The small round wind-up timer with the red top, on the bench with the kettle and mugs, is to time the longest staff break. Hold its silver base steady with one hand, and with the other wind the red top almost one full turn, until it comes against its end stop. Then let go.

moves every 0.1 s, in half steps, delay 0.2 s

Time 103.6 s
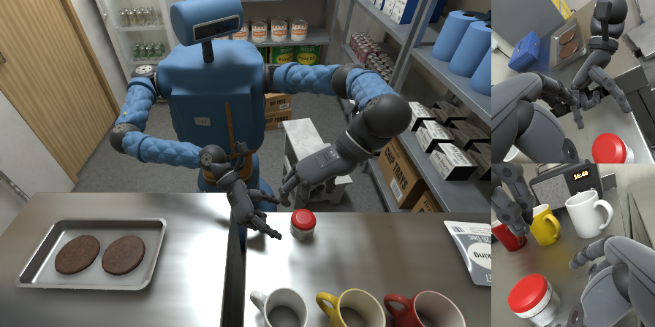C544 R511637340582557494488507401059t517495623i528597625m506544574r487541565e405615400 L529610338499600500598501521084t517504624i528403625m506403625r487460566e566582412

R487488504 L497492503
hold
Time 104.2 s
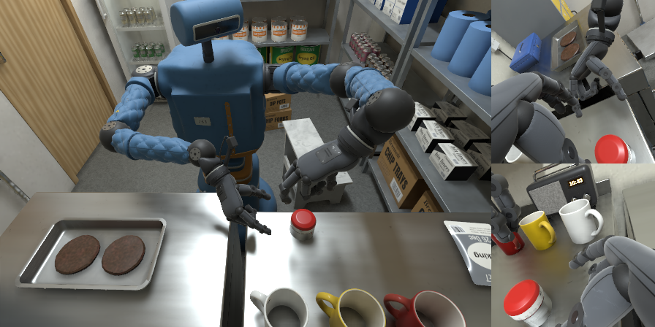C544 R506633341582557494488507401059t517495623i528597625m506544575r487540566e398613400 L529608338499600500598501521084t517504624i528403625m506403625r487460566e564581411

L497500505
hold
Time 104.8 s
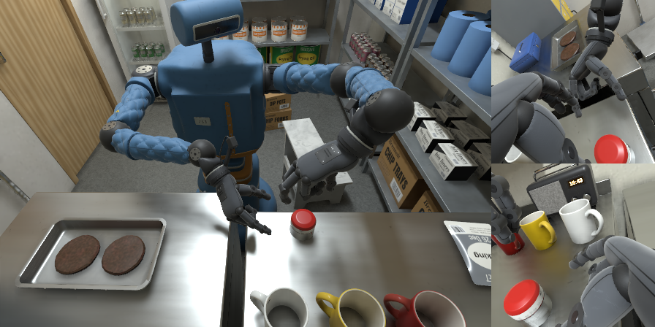C544 R506633341582557494488507401059t517495623i528597625m506544575r487540566e398613400 L529608338499600500598501521084t517504624i528403625m506403625r487460566e565581411

hold
hold
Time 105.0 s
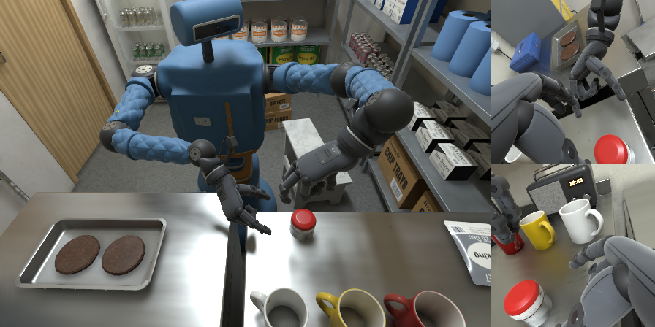C544 R506633341582557494488507401059t517495623i528597625m506544575r487540566e398613400 L529608338499600500598501521084t517504624i528403625m506403625r487460566e565581411

hold
hold
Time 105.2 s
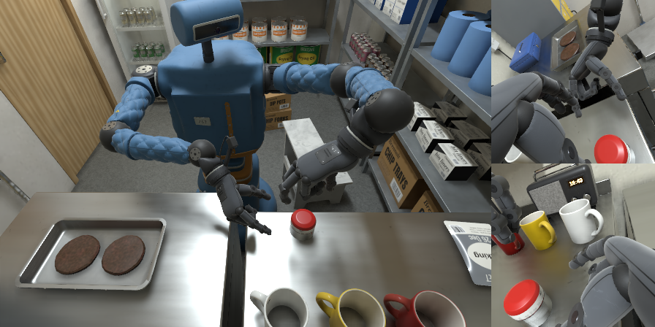C544 R506633341582557494488507401059t517495623i528597625m506544575r487540566e398613400 L529608338499600500598501521084t517504624i528403625m506403625r487460566e565581411

hold
hold
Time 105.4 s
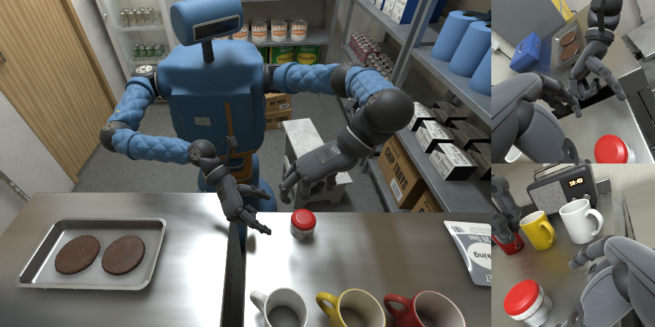C544 R506633341582557494488507401059t517495623i528597625m506544575r487540566e398613400 L529608338499600500598501521084t517504624i528403625m506403625r487460566e565581411

hold
hold
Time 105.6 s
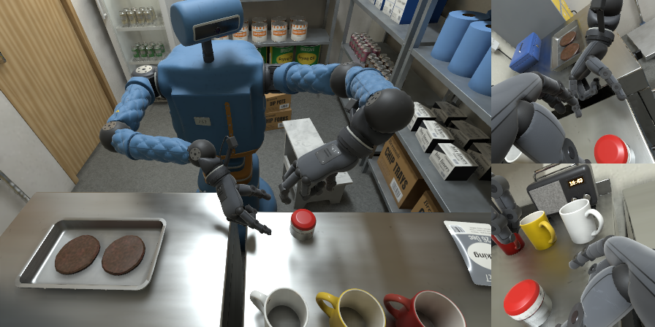C544 R506633341582557494488507401059t517495623i528597625m506544575r487540566e398613400 L529608338499600500598501521084t517504624i528403625m506403625r487460566e565581411

hold
hold
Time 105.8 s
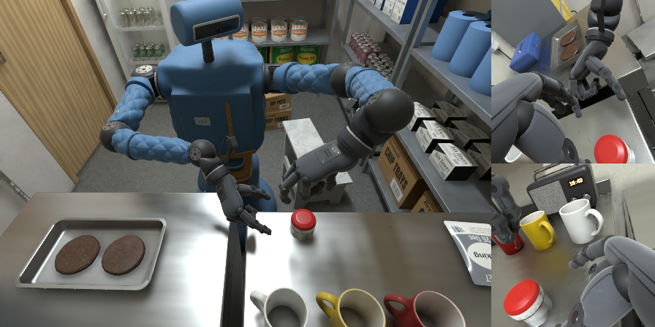C544 R506633341582557494488507401059t517495623i528597625m506544575r487540566e398613400 L529608338499600500598501521084t517504624i528403625m506403625r487460566e565581411

hold
hold
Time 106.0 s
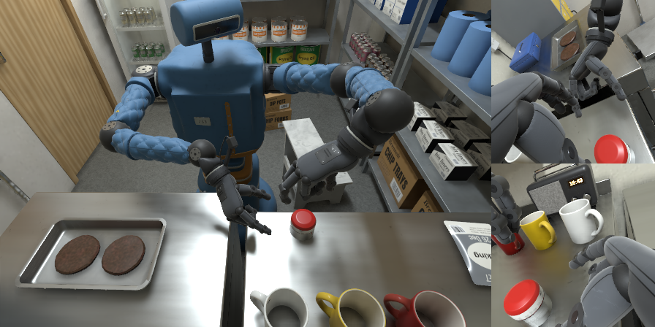C544 R506633341582557494488507401059t517495623i528597625m506544575r487540566e398613400 L529608338499600500598501521084t517504624i528403625m506403625r487460566e565581411

done
